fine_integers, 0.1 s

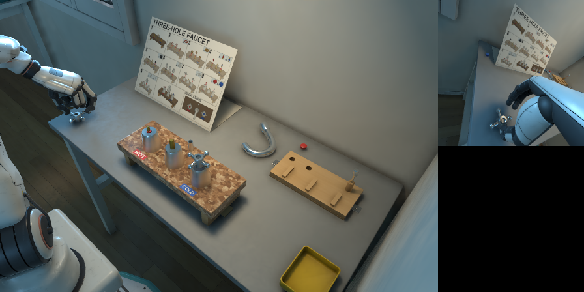R 451 494 54, 0 0 -100, 82 -58 0, 52, tips 21 30 176, 34 104 178, 9 103 178, -14 57 94, -30 55 84. Base. Camera 86 -519 777, 54 47 -70, 66 -76 -1
45090,49450,5379,27865,14471,48,5214,2118,3005,17623,3375,10357,17793,921,10342,17759,-1396,5717,9382,-3008,5524,8448,0,0,0

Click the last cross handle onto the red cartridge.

44858,49659,4885,27865,14470,51,5207,2141,3052,17624,3373,10361,17791,919,10347,17756,-1402,5731,9372,-2972,5516,8435,-6,4,1
